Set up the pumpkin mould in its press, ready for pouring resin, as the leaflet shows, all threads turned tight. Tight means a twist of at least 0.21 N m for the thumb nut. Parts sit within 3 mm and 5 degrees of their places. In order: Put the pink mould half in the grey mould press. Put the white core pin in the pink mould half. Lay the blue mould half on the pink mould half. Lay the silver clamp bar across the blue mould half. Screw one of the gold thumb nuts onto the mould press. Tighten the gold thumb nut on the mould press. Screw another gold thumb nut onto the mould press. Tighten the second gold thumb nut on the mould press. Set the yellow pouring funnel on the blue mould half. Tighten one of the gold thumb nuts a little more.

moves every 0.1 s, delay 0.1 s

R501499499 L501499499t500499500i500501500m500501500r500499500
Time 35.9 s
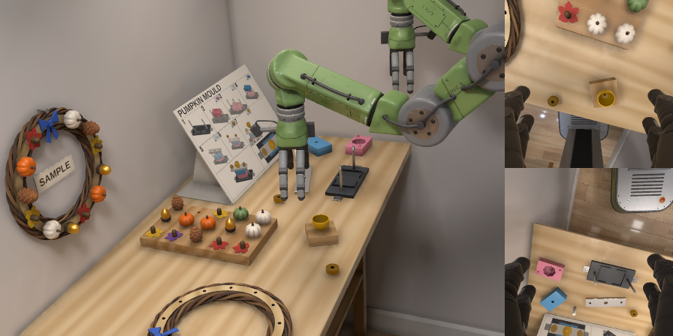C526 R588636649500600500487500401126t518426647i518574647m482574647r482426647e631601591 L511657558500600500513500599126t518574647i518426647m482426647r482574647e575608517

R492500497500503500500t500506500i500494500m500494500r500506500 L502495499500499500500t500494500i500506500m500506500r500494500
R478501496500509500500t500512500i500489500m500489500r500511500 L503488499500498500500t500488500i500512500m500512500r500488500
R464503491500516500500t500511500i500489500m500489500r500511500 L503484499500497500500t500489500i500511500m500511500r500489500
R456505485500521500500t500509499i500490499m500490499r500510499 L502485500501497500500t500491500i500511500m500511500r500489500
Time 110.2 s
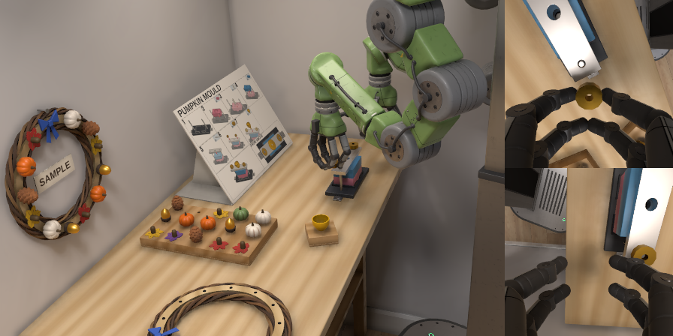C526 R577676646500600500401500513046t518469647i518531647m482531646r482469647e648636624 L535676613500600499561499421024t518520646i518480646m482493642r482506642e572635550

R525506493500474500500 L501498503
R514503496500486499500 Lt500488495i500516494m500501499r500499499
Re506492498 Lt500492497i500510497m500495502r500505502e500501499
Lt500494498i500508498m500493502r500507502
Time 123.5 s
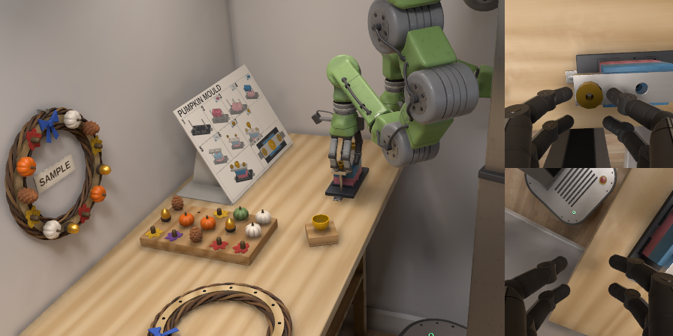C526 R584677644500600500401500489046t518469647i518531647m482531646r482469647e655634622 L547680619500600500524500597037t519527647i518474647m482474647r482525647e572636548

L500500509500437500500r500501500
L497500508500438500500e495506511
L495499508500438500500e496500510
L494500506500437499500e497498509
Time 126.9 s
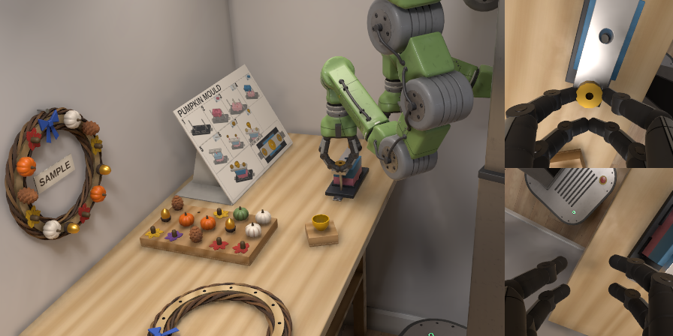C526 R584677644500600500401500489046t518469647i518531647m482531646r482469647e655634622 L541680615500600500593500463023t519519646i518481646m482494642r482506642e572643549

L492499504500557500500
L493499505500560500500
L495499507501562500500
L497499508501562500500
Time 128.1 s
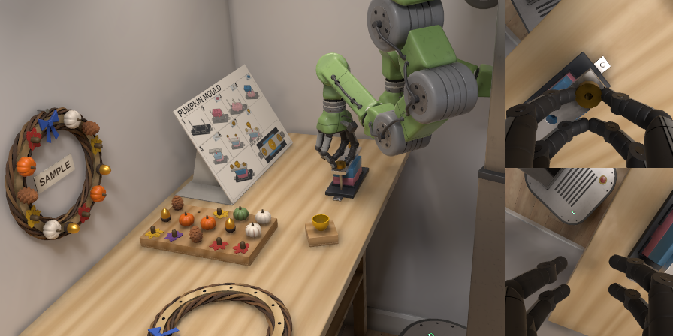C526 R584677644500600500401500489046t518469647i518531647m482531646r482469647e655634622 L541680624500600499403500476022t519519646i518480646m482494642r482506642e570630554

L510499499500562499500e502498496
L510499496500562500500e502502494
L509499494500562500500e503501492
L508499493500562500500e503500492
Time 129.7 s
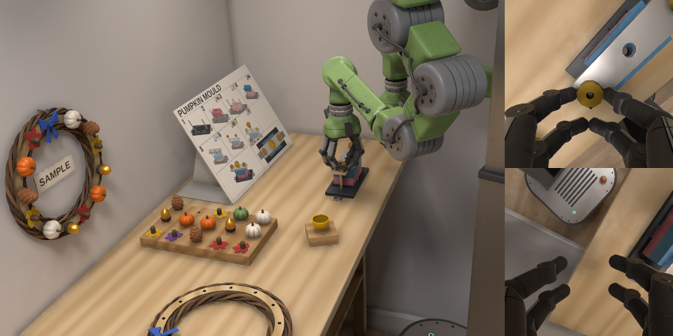C526 R584677644500600500401500489046t518469647i518531647m482531646r482469647e655634622 L544680615500600500595500531027t519522647i518479646m482492642r482508642e573630545

L501500500500498500500t500505500i500494500m500492501r500508501
L503500501500483500500t499506500m500486503r500514503
L505500502500467500500t499502500m500486503r500514503
L505499504500453500500m500490503r500511503
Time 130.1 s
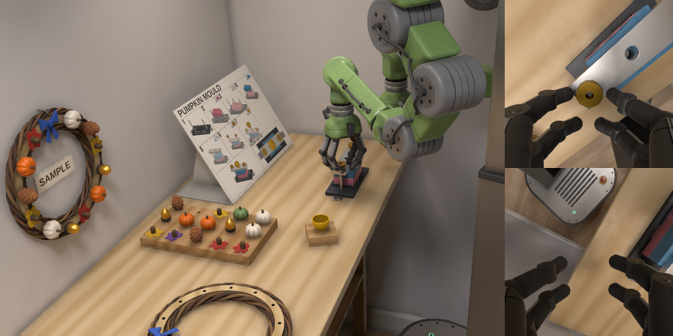C526 R584677644500600500401500489046t518469647i518531647m482531646r482469647e655634622 L545680616500600500581500558037t518527647i518474646m482479645r482521645e573631545

L506499506500445500500t500499500m500494502
L505499508500441500500
L503500509500440500500m500498500
L501500509500441500500r500501500
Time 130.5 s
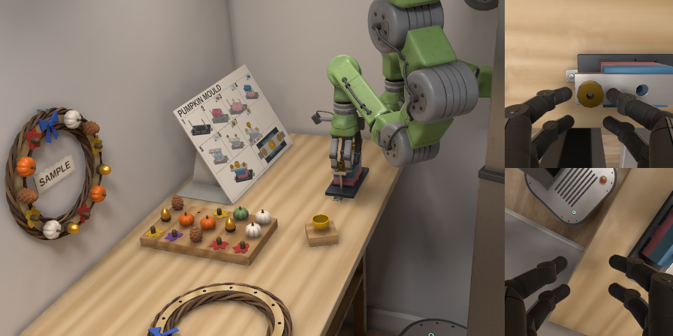C526 R584677644500600500401500489046t518469647i518531647m482531646r482469647e655634622 L547680619500600500511500599037t518526647i518473646m482474646r482525646e572636548

L500499508500441500500m500499500
L498499508500440499500
L496500508500440499500e496503510
L494500506500440500500e497499508
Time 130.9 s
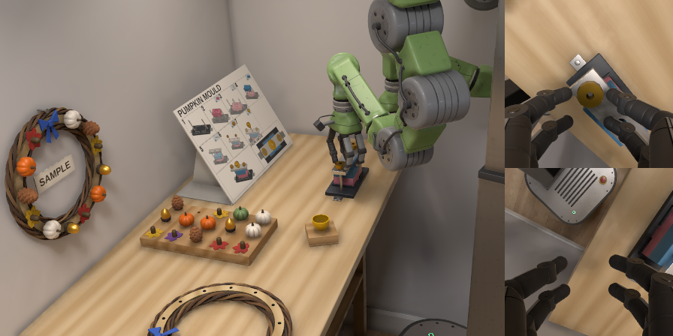C526 R584677644500600500401500489046t518469647i518531647m482531646r482469647e655634622 L546680622500600500440500580037t518526647i518473646m482474646r482526646e570640553

L493500505500441500500e497499507
L491500503500441500500e497500506
L491500501500440500500e498500505
L491499499500440500500e498501503
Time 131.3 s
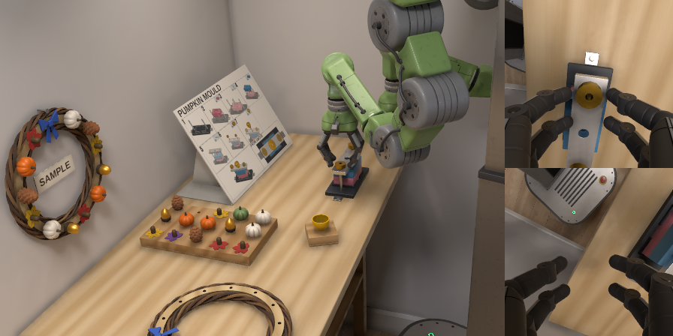C526 R584677644500600500401500489046t518469647i518531647m482531646r482469647e655634622 L543680624500600500400500508037t518526647i518473646m482474646r482526646e569639555

L492499497500440500500e499501501
L493499495500440500500e500499499
L493500494500441500500e501499498
L494500493500441500500e501501497
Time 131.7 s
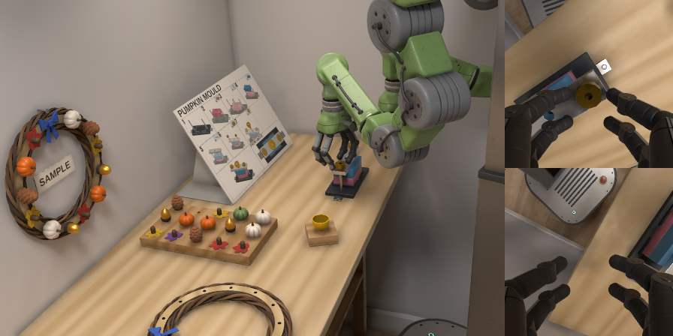C526 R584677644500600500401500489046t518469647i518531647m482531646r482469647e655634622 L539680623501600500429501430037t518526647i518473646m482474646r482526646e569639555

L496500492500441500500e502501496
L498500491500440500500e503500494
L500500490500440500500e504499493
L502500490499441500500e504500493
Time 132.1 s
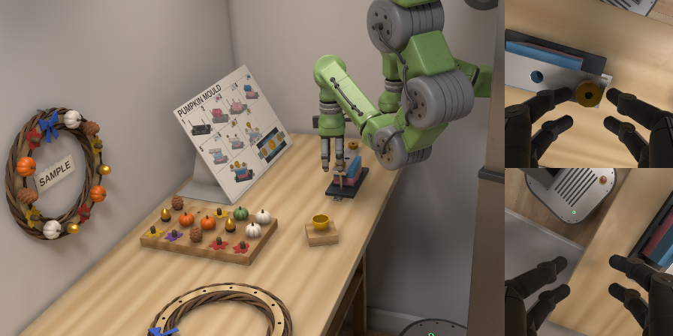C526 R584677644500600500401500489046t518469647i518531647m482531646r482469647e655634622 L538680619500600500517500401037t518526647i518473646m482474646r482526646e570639553

L504499491500441500500t500497500i500502500m500502500r500498500e504500493
L505500493500447500500t500495500i500505500m500504500r500496500e503502494
L505500495500457500500t500495500m500505500r500496500
L503500497500474500500t500495500i500505500m500504500r500496500
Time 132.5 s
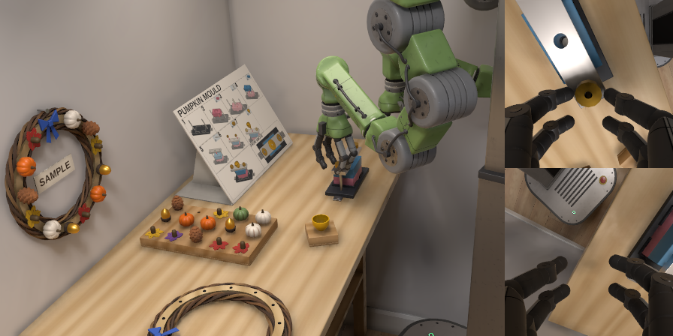C526 R584677644500600500401500489046t518469647i518531647m482531646r482469647e655634622 L540680616500600500572500431029t518522647i518477646m482477646r482523646e571641550

Lt500495500i500500501m500504500r500496500
Lt500499500i500499500m500504500r500496500
Lm500504500r500496500
Lm500504500r500496500
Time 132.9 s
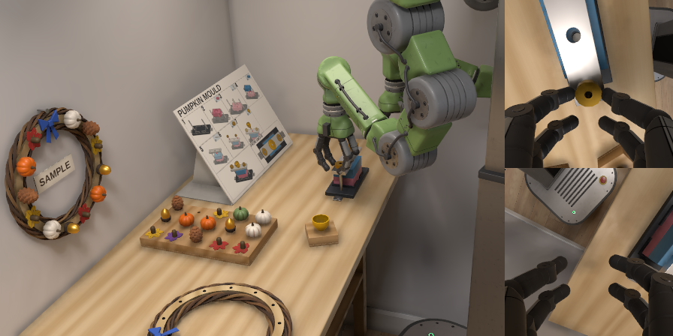C526 R584677644500600500401500489046t518469647i518531647m482531646r482469647e655634622 L540680616500600500578500438028t518520647i518477647m482482646r482518646e571641550

Lm500504500r500496500
Lm500504500r500496500
Lm500504500r500496500
Lm500504500r500496500
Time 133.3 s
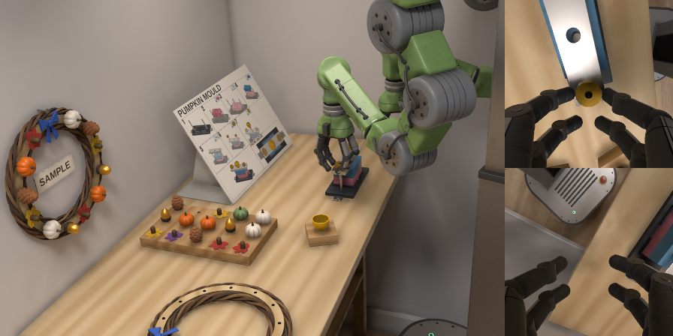C526 R584677644500600500401500489046t518469647i518531647m482531646r482469647e655634622 L540680616500600500578500437028t518521647i518477647m482486646r482514646e571641550

Lm500505500r500496500
Lm500505500r500496500
Lm500505500r500496500
Lm500505500r500496500
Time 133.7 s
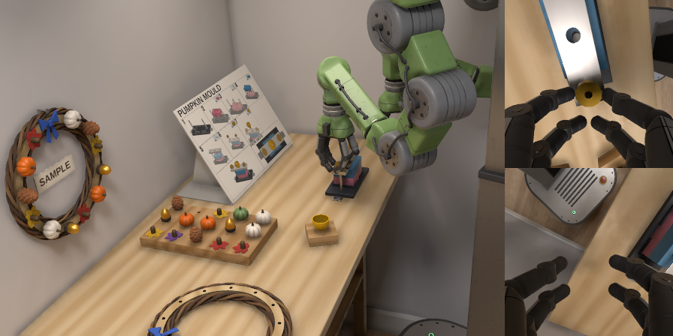C526 R584677644500600500401500489046t518469647i518531647m482531646r482469647e655634622 L540680616500600500578500437028t518521647i518477647m482492647r482509646e571641550

Lm500504500r500496500
Lt500498499i500502499m500501499r500499499
Lt500492497i500510497m500509495r500491495
Lt500486495i500519494m500517491r500483491
Lt500485494i500519493m500518490r500482490
Lr500482491
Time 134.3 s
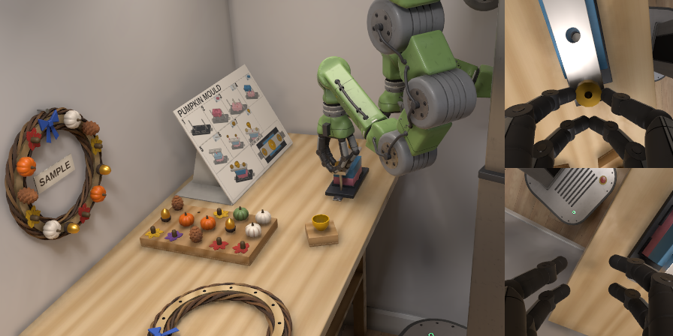C526 R584677644500600500401500489046t518469647i518531647m482531646r482469647e655634622 L540680616500600500578500437023t518519646i518480646m482495645r482506645e571641550

Lt500485494i500519493m500518490
Lr500482491
Li500520493m500519490
Lt500485494r500481490
L500499500500502500500t500481492i500525489m500524486r500476486
L499499501500511500500t500470485i500539478m500536473r500464474
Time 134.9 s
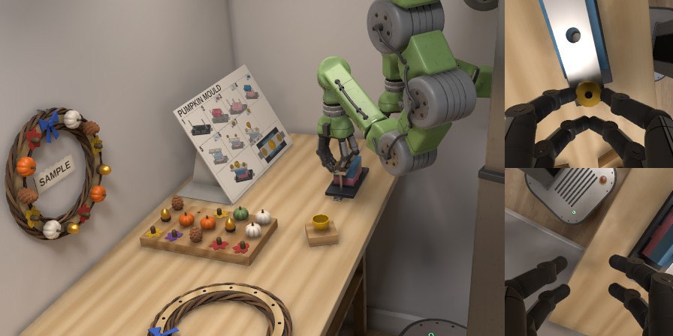C526 R584677644500600500401500489046t518469647i518531647m482531646r482469647e655634622 L540680616500600500577500437022t518518646i518480646m482496645r482506645e571641550

L498499502500521500500t500466481i500544472m500541466r500459467
L497499503500530500500i500545472r500459467
L496499504500535500500i500545471m500541466
L497499505500537500500
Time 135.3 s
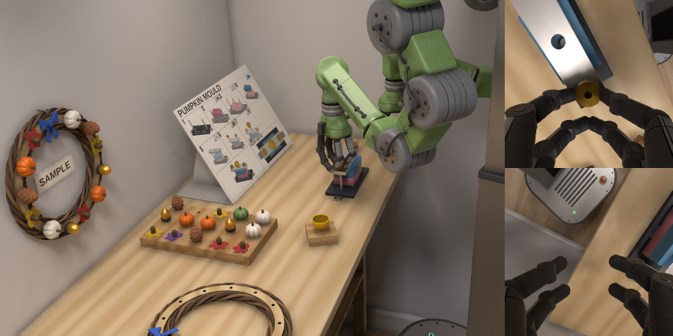C526 R584677644500600500401500489046t518469647i518531647m482531646r482469647e655634622 L539680617500600500547500412021t518517646i518480646m482496645r482505645e571639551

L498499506500538500500
L499499506500538500500
L500499506501538500500
L501499506501538500500
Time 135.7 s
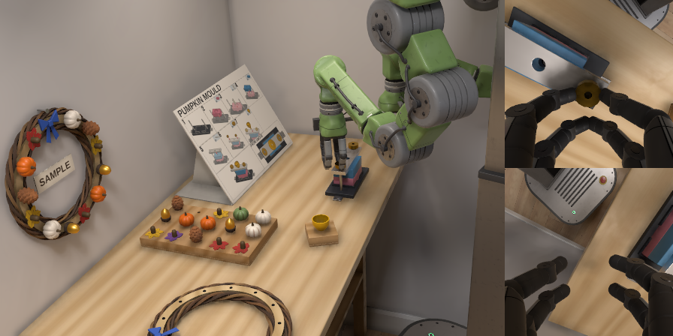C526 R584677644500600500401500489046t518469647i518531647m482531646r482469647e655634622 L538680620500600500495500400021t518517646i518480646m482496645r482505645e570637553

L502499506500538500500
L503499505500538500500e499491502
L504499505500538500500
L504499504500538500500
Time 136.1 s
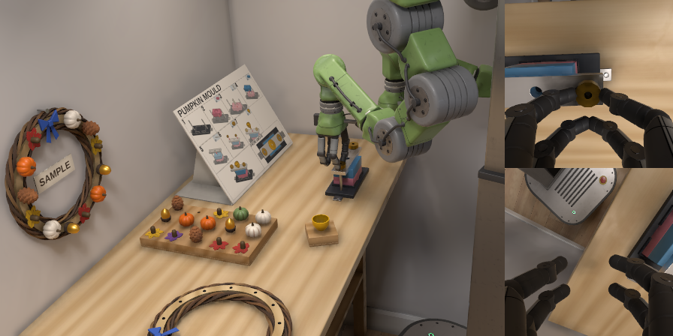C526 R584677644500600500401500489046t518469647i518531647m482531646r482469647e655634622 L539680622500600500443500418021t518517646i518480646m482496645r482505645e570634554

L505499504500538500500
L506499503500538500500
L506499502500538499500
L507500501500538499500
